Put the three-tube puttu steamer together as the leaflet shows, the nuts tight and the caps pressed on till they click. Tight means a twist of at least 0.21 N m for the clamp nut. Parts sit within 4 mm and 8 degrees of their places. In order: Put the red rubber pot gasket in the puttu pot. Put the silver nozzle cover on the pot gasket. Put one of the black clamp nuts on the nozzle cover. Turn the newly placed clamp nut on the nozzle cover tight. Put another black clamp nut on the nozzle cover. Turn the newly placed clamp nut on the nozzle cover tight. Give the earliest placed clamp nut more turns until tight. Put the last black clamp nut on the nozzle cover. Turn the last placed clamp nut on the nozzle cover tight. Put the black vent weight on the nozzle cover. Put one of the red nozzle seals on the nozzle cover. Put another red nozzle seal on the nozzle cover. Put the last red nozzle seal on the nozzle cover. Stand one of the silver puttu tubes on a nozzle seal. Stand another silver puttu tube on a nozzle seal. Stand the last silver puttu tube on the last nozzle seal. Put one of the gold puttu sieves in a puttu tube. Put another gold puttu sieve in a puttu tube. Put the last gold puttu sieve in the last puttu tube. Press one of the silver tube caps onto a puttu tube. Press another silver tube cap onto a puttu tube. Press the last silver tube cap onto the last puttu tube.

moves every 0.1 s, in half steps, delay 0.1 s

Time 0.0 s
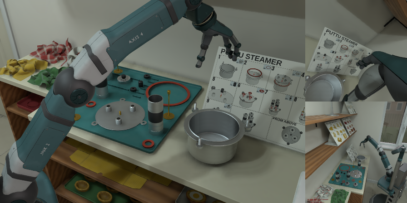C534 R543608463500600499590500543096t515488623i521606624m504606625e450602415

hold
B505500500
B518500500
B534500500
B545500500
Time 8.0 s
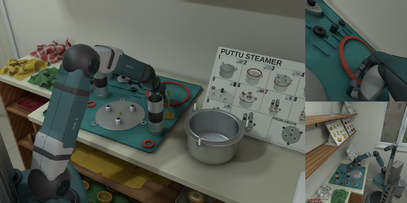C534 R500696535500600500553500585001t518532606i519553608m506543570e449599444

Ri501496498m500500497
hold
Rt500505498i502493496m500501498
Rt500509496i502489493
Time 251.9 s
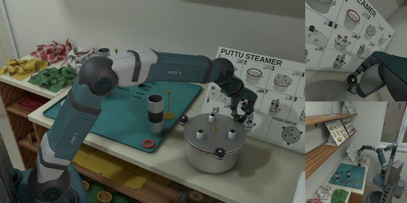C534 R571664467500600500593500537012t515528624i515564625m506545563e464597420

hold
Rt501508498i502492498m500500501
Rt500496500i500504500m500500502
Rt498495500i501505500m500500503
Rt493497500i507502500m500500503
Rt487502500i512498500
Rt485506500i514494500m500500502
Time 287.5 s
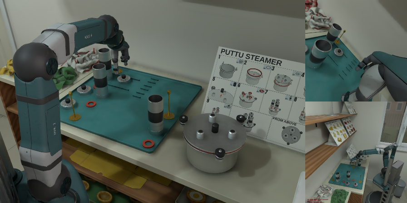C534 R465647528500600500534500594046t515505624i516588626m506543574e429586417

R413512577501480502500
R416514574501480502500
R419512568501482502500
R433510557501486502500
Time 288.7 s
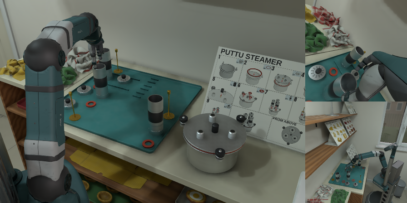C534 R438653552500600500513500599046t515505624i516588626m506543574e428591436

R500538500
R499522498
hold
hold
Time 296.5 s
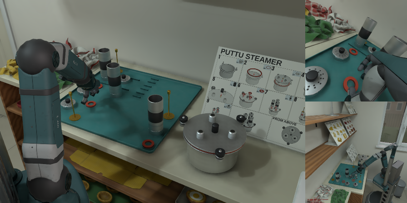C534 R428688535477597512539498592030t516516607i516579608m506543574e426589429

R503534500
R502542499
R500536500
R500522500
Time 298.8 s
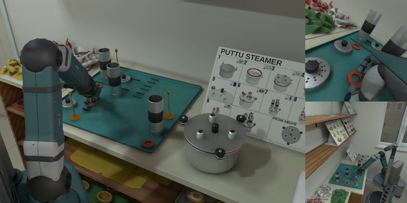C534 R428696535477597512539498592021t516521606i517571607m506543570e426590434

R500480500t500502500
R500472500
R500470500
R502478499
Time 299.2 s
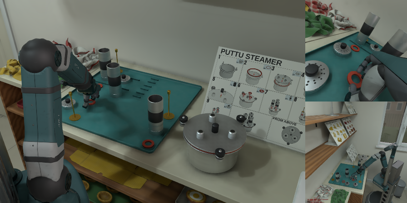C534 R428693535477597512539498592020t516522607i517570608m506543570e426590432

hold
R500498500
hold
hold
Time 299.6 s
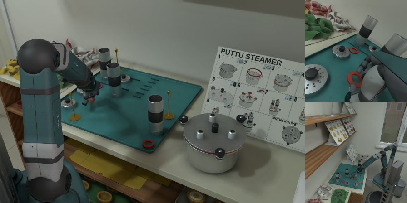C534 R428690535477597512539498592020t516522607i517570608m506543570e426589430

R519486486500506500500
R539472471498510501500
R558456457500516503500
R570448452500520503500
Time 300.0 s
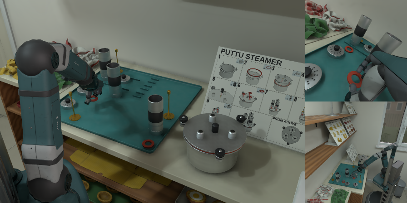C534 R433686532477596513544498590020t516522607i517570608m506543570e426588426

R577444445498522501500
R580444443498522501500
R582446441498522501500
R582446441497524500500
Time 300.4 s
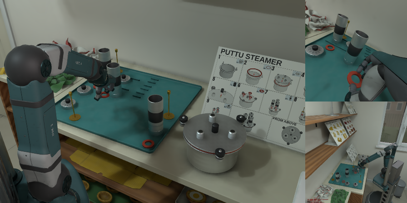C534 R448675521478596517558499582020t516522607i517570608m506543570e426585412

R580446440497524500500
R582446439497524500500
R583450437496526501500
R583452437496526501500
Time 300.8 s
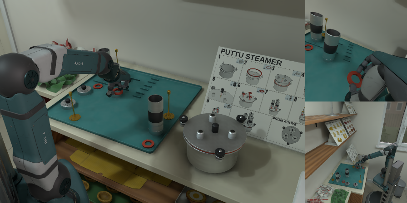C534 R464664509480596519571501571020t516522607i517570608m506543570e423585401

R584456435497526500500
R585462430497528500500
R587470426499528498500
R587478423499528498500
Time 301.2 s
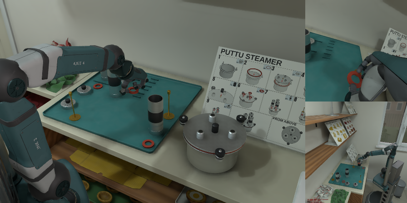C534 R478656497482596521581503558020t516522607i517570608m506543570e418585395

R587486421499528498500
R587494421500528497500
R587502418499528496500
R586506416499528496500
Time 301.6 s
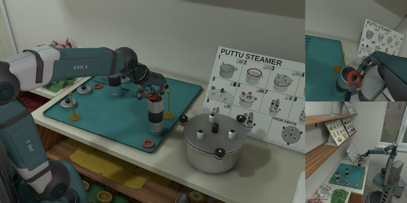C534 R497653481488596525592502538020t516522607i517570608m506543570e414586394

R586508416500528497500
R587512418500528497500
R586516419500528497500
R586520419500528497500
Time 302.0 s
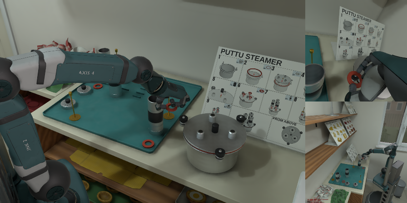C534 R514655465495596527598500519020t516522607i517570608m506543570e414586398

R583526422499526498500
R580528427499524498500
R565524440500520500500
R548518455500514500500
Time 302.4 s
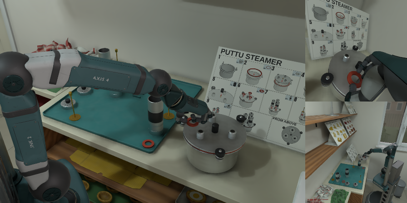C534 R528659453499596527600500503020t516522607i517570608m506543570e421585403

R527510471
R512504487499502498500
R503500495
hold
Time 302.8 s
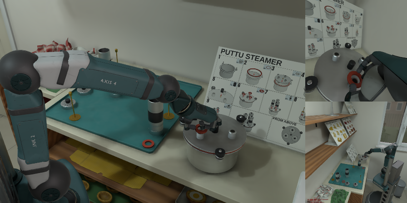C534 R534662447501596527600500497020t516522607i517570608m506543570e425585404

hold
hold
R500504500
R499510498
R499514498
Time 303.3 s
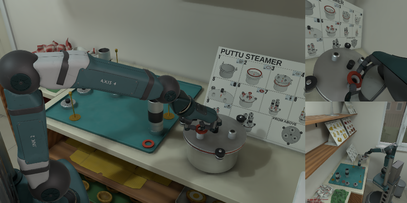C534 R534662447501596527600500497020t516522607i517570608m506543570e425585404

R500512500
R500508500
hold
hold
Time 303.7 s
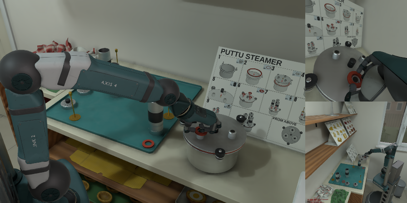C534 R534664447501596527600500497020t516522607i517570608m506543570e426585404

hold
R500508500
R500514500
R500518500
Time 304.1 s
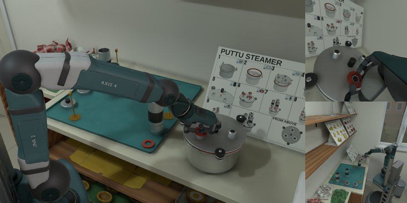C534 R534665447501596527600500497020t517522607i517570608m506543570e426585404

R500518500
hold
R501504502
hold
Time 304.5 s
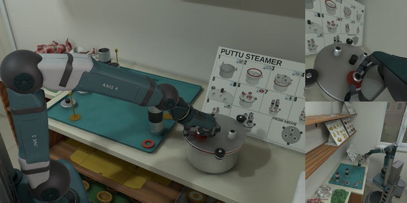C534 R534668447501596527600500497021t517521607i517571608m506543570e427585405

hold
hold
Rt500501500i500499500
Rt500499500i500501500
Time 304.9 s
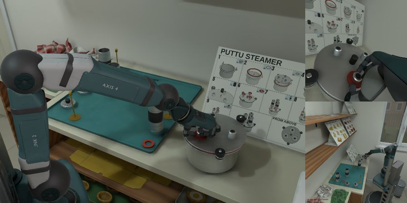C534 R534668447501596527600500497021t517521607i517571608m506543570e427585405

Rt500497500i500503500
Rt499495500i499506500
Rt497494501i499507499m500500502
Rt499497500m500500503
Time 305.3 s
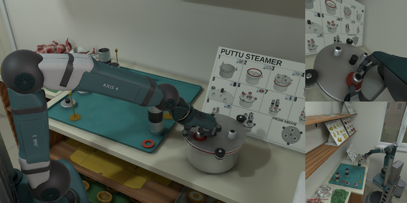C534 R534668447501596527600500497026t516518607i516574608m506543570e427585405

Ri500502500m500500503
R500496500m500500502
R497476503498498501500m500501502
R488456511498494501500
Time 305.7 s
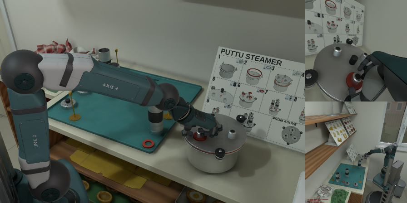C534 R534667447501596527600500497031t516515607i516579608m506543573e427585405

R467456529494484500500m500500501
R447470549490472498500
R440480558487464498500
R437480561486464499500
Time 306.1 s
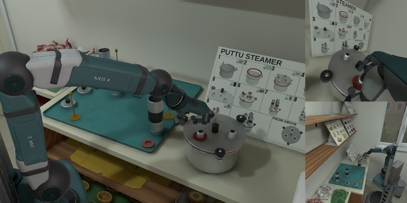C534 R526659453498598522599499511031t516515607i516579608m506543575e421585403

R437480561489464499500
R438480563487464498500
R438482563489462496500
R439484561490462495500
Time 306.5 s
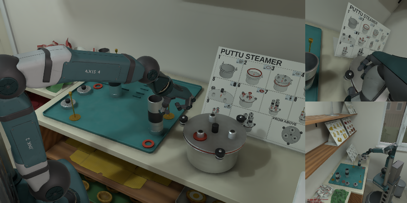C534 R514655465496599512593500537031t516515607i516579608m506543575e417585400

R439486561490462495500
R438486563490462495500
R437490561492462494500
R437492561492462494500
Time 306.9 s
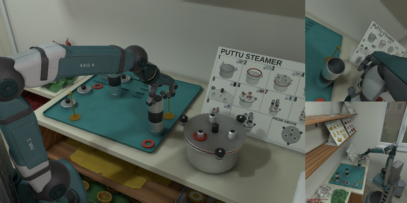C534 R502652476498600503580500561031t516515607i516579608m506543575e416585397

R437496561493462492500
R435498562495464494500
R434500564495464494500
R434504564495462491500
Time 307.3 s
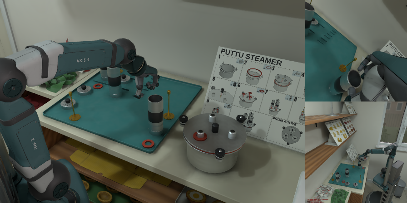C534 R490651487503600498561500579031t516515607i516579608m506543575e417585396

R432506565495462491500
R429508565498462491500
R429512568498462491500
R428514569498462491500
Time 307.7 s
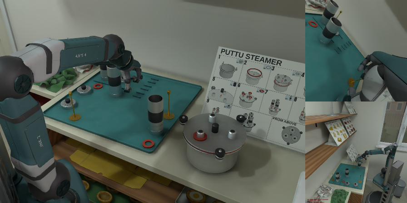C534 R477653500511599496537499593031t516515607i516579608m506543575e420585398

R426516570499462490500
R422518571501462489500
R420520573501462489500
R420520576501464489500
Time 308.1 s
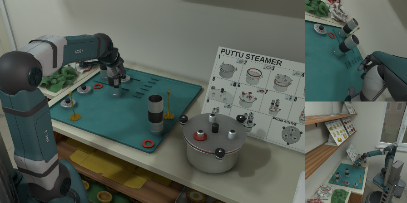C534 R465656512519598498514499599031t516515607i516579608m506543575e424585403

R420524578501464489500
R421530583502464487500
R425536587505466488500
R432542589505468488500
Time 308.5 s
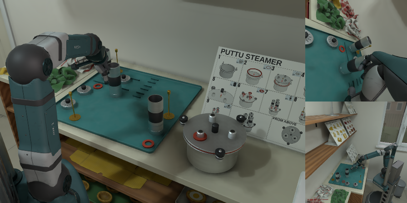C534 R449661530528596505484499599031t516515607i516579608m506543575e426585414

R442550591507470486500
R451556593507472486500
R460560594507476486500
R464562593508478488500
